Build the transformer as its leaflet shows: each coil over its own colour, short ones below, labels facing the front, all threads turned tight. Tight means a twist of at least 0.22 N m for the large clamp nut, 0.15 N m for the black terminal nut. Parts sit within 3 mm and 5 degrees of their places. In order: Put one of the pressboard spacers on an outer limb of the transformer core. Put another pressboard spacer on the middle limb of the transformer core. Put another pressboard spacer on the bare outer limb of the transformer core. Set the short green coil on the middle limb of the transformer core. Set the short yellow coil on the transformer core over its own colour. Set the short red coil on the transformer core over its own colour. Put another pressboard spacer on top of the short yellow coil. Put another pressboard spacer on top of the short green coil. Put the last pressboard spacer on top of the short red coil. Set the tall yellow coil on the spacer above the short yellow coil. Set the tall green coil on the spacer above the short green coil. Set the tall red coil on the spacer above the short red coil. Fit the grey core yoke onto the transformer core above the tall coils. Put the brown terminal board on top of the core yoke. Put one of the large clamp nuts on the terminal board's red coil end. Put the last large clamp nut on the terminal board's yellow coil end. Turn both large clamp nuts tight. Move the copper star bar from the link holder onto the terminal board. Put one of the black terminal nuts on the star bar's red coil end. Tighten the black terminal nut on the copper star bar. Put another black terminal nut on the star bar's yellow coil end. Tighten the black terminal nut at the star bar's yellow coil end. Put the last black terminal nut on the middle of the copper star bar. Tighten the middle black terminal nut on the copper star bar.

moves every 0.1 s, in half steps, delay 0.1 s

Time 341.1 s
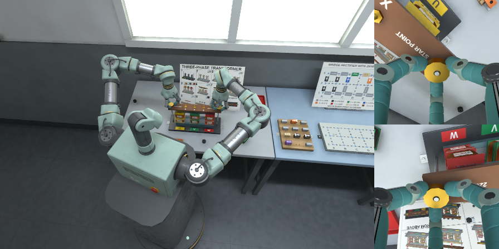C554 R542745458500600500439500579025t500480646i517510646m480510646e575690396 L470745467500600500452500412025t500521646i518489646m482490646e401674470

R499498499500590500500t500498500i502501500m498500500 L500496497500590500500t500502500i502499500m498499500
R499498499t500496500i502502500m497501500 Lt500503500i503499500m498498500
Rt500496500i502503500m497501500 L499498499t500503500i503498500m498498500
Ri502502499m497501499 Lm498498500
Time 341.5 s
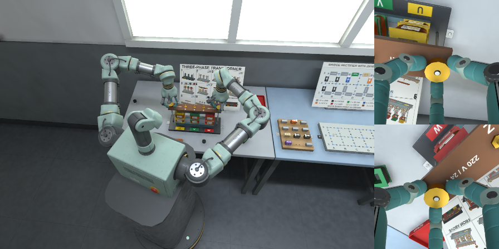C554 R542745458500600500485500599031t500477646i520511646m478511647e575693396 L471745467500600500416501447031t500524646i520488646m480489646e401672469

Rt500498500i502501500m499501500 Li502499500m497498500
Rt500498500i502501500m500501500 L497498497500500500500t500501500
Ri502501501m500502500 Lt500501500i501500500
R500498497500474500500 L497498497500474500500t500501500i501500500
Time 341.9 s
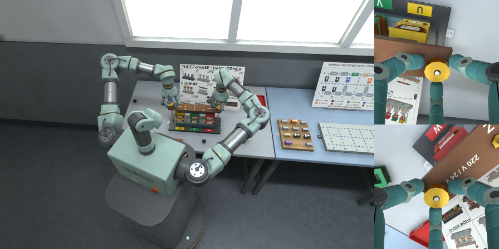C554 R542745458500600500485500599036t500473646i522512646m476512647e575693396 L470745467500600500415500447036t500526646i523487646m477487646e401672469

R500498497500426500500m500501500 L499498499500426500500t500501500
R500498497500386500500i501501500 L500498497500386500500
R498498496500368500500 L500498497500366500500
R498496496500362500500 L500498497500362500500
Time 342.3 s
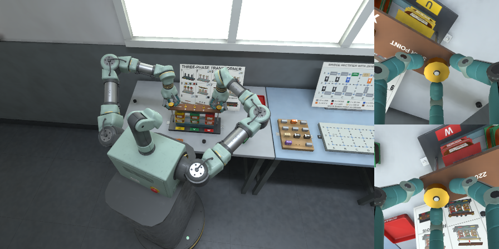C554 R542745458500600500440500580038t500473646i523513646m476513646e575692396 L470745467500600500451500413038t500527646i523487646m477486646e401673470

R497496497500360500500 L499498499500362500500
R499496499501360499500 L499498499500362500500
R499498499501362499500 L497498497500362500500
R500498497500362500500 L497498497501362499500
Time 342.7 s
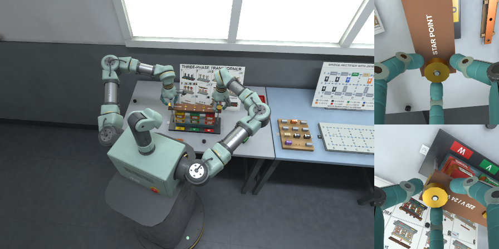C554 R542745458500600500400500503038t500473646i524514646m476514646e574687395 L470745467500600500537500407038t500527646i523487646m477486646e401675470

R500498497500362500500 L497498497501362499500
R500498497500362500500 L500496497500362500500
R500496497500362500500 L500498497500360500500e504508504
R500496497500362500500 L500498497500360500500
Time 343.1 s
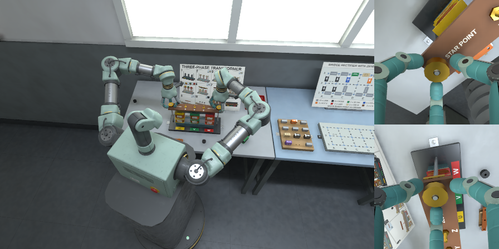C554 R542745458500600500435500424038t500473646i524514646m476514646e574684395 L470745467500600500595500470038t500527646i523487646m477486646e400677471

R500496497500360500500 L500498497500362500500
R500498497501360499500 L500498497500362500500
R499498499501362499500 L499498499500362500500
R499498499500362500500 L499496499500362500500
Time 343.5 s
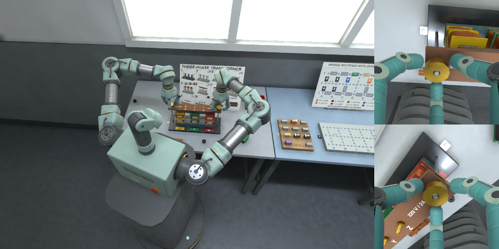C554 R542745458500600500518500402038t500473646i524514646m476514646e573681394 L470745467500600500583500556038t500527646i523487646m477486646e400679472

R499496499500362500500 L498498496500362500500
R500496497500362500500 L500498497500362500500
R500498497500360500500 L500498497500362500500
R500498497500360500500 L500498497500362500500
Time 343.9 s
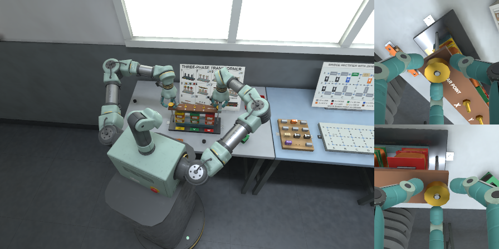C554 R542745458500600500588500452038t500473646i524514646m476514646e572679394 L470745467500600500509500600038t500527646i523487646m477486646e400682473

R499498499500362500500 L500498497500360500500
R499496499500362500500 L500498497500360500500
R499498499500362500500 L499496499500362500500
R499498499500360500500t500508500i496498500m504498500 L499498499500362500500t500496500i496502500m504502500
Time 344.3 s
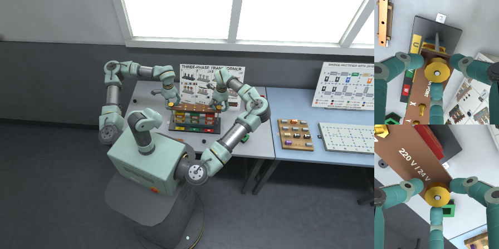C554 R542745458500600500592500539038t500473646i524514646m476514646e571677394 L470745467500600500428500569038t500527646i523487646m477486646e400686474

R499498499500360500500t500509500 L499498499500362500500
R499498499500388500500t500504500i496498500m504498500 L501498499500388500500t500496500m504503500
R500496497500436500500t500501500i496497500m504498500 L500496497500436500500t500496500i496502500m504503500e504506501
R500496497500502500500t500499500i496497500m502499500 L500498497500502500500t500496500i500500501m504503500
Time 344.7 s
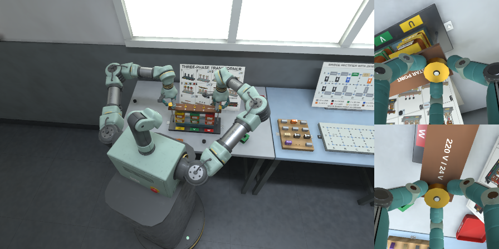C554 R542745458500600500537500593029t500478647i520512646m479512647e570676394 L470745467500600500400500497030t500523646i520488646m480489647e401691475

R500496497501568501500t500501500i500499500 L500498497500568500500t500496500i501500500m499500500
R500498497501612501500t500510496i490494495m511494495 L500498497500614500500t500492496i489506494m511506494
R500498497500632500500t500516492i481490489m519488489 L500496497500632500500t500483491i478513487m523512486
R500498497500634500500t500517492i478489487m521486487 L500496497501636499500t500477487i471516481m530516480
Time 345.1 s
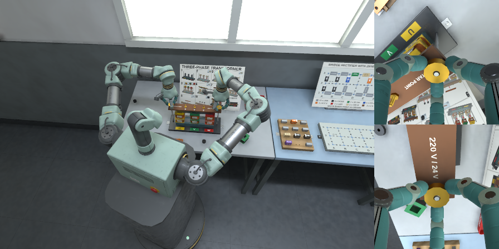C554 R542745458500600500573500569025t500480646i519509646m482512646e571677394 L470745467500600500408500540026t500521646i518490646m481490646e400689475

R500498497500636500500t500518491i476489485m523485485 L500496497501636499500i473515482
R501496496500636500500t500520490i474488484m525483483 L500494497501636499500
R500496494500636500500t500522488i471487481m528482480 L500494497501636501500i474514483
R500496494500636500500m527482481 L501494496501636501500
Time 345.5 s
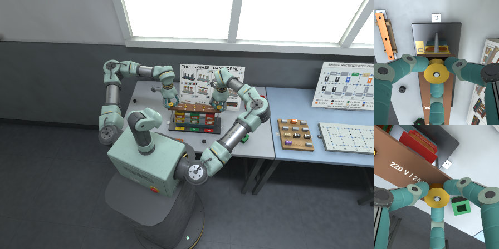C554 R542745459500600500599500489023t500481646i518508645m483512646e571678394 L470745467501600500472500596023t500519646i517491645m482490646e400685474

R500496494500634500500 L501494496501638501500
R498496493500636500500i471488481 L498494496500638500500
R498496493500636500500 L498494496500636500500
R498496493501636501500 L498494496500636500500
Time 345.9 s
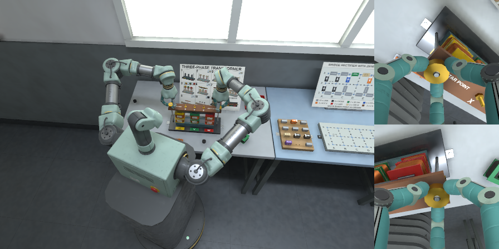C554 R542745459500600500555500417023t500481646i518507645m483512646e572680394 L470745467500600500557500583023t500519645i517491645m482490646e400681473

R498496493501634501500 L498494496500636500500
R497496492499636501500i471489482m527481481 L498494496500636500500
R496496493499636501500 L498494496500636500500
R496496493499636501500 L498494496500636500500
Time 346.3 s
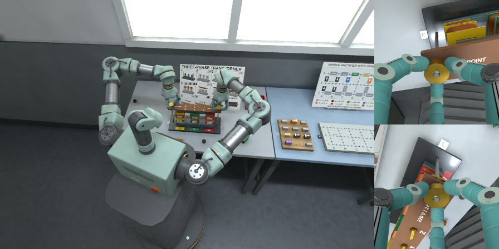C554 R542746459500600501472501404023t500481646i518507645m482511646e573682394 L470746467500600500600500510023t500519645i517491645m482490646e400679472

R494496495500634500500e502522507 L497494497500636500500i473513483m529516480
R494496495500634500500e502528510 L497494497501636499500
R494496495499636501500e500522508 L497494497501638499500
R494496497499628501500e498522511 L497494497500630500500
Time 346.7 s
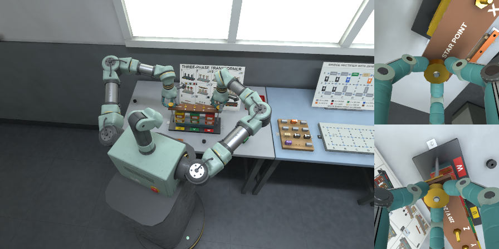C554 R542746458500600501409501459023t500481646i517508645m482511646e574685394 L471746467500600501571500430023t500519645i517490645m482490646e401676471

R494496497499614501500i471490482 L497494497500616500500
R494496497500596500500 L496494499500598500500
R494496497500582500500 L496494499500584500500
R496496499500572500500 L496494499500574500500
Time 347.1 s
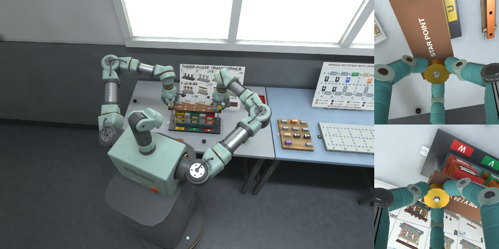C554 R542746458500600501404500529023t500481646i518508645m482512646e575689395 L471746467500600500507500400024t500520646i516490645m481491646e401675470

R496496499500568500500 L497494500500570500500
R496496499500568500500 L497494500500568500500i476515484m531513480
R496496499500568500500 L497494500500568500500
R496496499500568500500i470492482m527480480 L497494500501568499500
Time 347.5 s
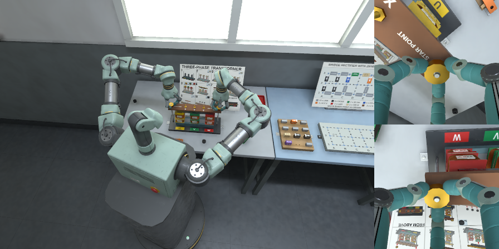C554 R542746458501600500426500567023t500482645i518507645m483512646e575691395 L471746467500600500463500407024t500520646i515489645m480492646e401674470

R496496499500568500500 L497494500501568499500
R497496500500568500500i469494482m525478480 L497494500501570499500t499478488i478518484m533511480
R497496500501568501500 L500494500500570500500
R499496499501556501500i468496482m524475480 L500494500500556500500t499479488i479523483m533506480
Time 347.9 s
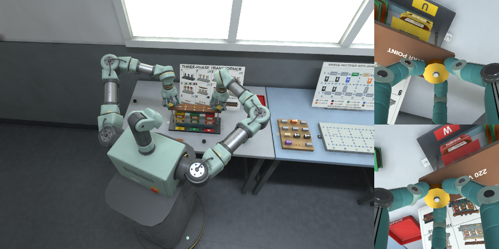C554 R542746458501600500460500592024t500481645i519504645m485515645e575693396 L470746467500600500427500432023t500519645i514485645m481496645e401673470

R497494500501534501500i467498482m522473480 L501494499501532501500t499479488i481526483m534503481
R497494500i466499482m520470480 Lt499479488i482528483m534500481
Ri467500483m519469481 Lt499479489i483530483m535499481
Ri471499484m520469480 L501494499501502499500t499480489m535498481
